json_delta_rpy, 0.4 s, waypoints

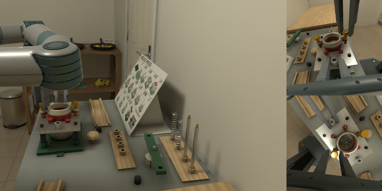R 401 1 961, 0 0 -100, 71 -70 0, 35. L 461 95 916, -1 -83 -56, -100 1 -1, 24. Base. Camera 536 -932 1326, 25 90 -35, 97 -25 4

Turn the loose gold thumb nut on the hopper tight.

{"right": {"position": {"x": 0.3, "y": -0.4, "z": -0.3}, "rotation": {"roll": 0.1, "pitch": 0.1, "yaw": 39.2}}, "left": {"position": {"x": -0.7, "y": 0.1, "z": -2.8}, "rotation": {"roll": 0.2, "pitch": -0.1, "yaw": 0.0}, "grip": 0.11}, "base": {"forward": -0.1, "left": 0.0, "turn_left": 0.0}}
